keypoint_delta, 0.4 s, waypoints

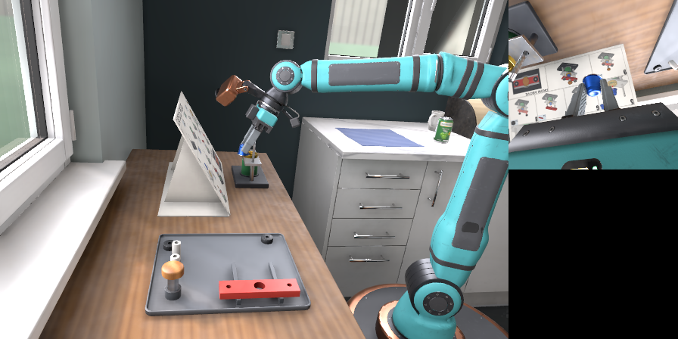R -2 305 998, -45 89 -7, 14 -1 -99, 26. Camera 473, 3 35 94, 100 -8 0

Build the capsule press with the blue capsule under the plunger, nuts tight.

R520475651501501491498501511
